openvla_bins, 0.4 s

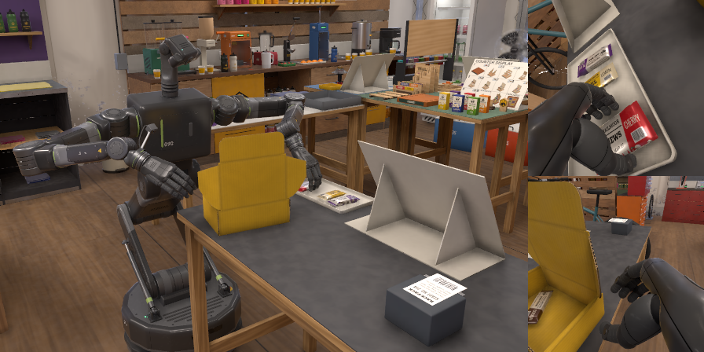R -228 33 1441, 63 62 47, 57 5 -82, 44, tips 15 18 124, 21 76 125, 4 77 126, -13 76 122, -28 79 109. L 149 32 1823, 2 94 33, -63 -24 73, 68, tips 16 -6 124, 21 -89 125, 4 -89 125, -12 -90 121, -27 -90 109. Base. Camera 643, -2 -95 -32

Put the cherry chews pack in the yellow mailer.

128 128 128 128 128 128 117 128 128 128 128 128 128 128 128 128 128 128 128 128 128 128 128 129 129 128 128 128 162 128 125 128 128 132 128 128 132 128 128 132 128 128 133 128 128 128 128
